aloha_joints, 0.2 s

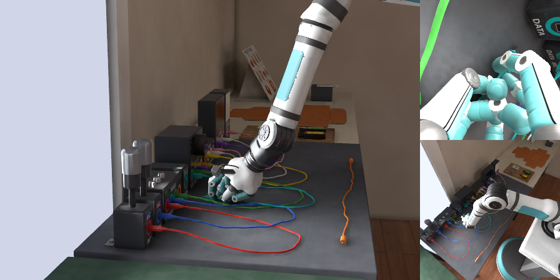R joints -23 70 90 75 -31 42, 684 135 3, 58 -29 -76, -22 -96 20, 24, tips 0 15 122, 17 -5 144, 13 21 149, 16 -12 101, 23 8 78. Torso joints 813. Base. Camera 407 1730 519, 18 -96 -21, -98 -19 0
[-0.408, 1.226, 1.568, 1.310, -0.540, 0.726, 0.15, 0.000, 0.015, 0.122, 0.017, -0.005, 0.144, 0.013, 0.021, 0.149, 0.016, -0.012, 0.101, 0.023, 0.008, 0.078, 0.813, 0.000, 0.000, 0.000]

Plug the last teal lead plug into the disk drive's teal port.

[-0.404, 1.228, 1.568, 1.309, -0.532, 0.729, 0.25, 0.000, 0.028, 0.100, 0.028, -0.003, 0.143, 0.019, 0.029, 0.148, 0.012, -0.017, 0.093, 0.020, 0.007, 0.094, 0.812, 0.000, 0.000, 0.000]
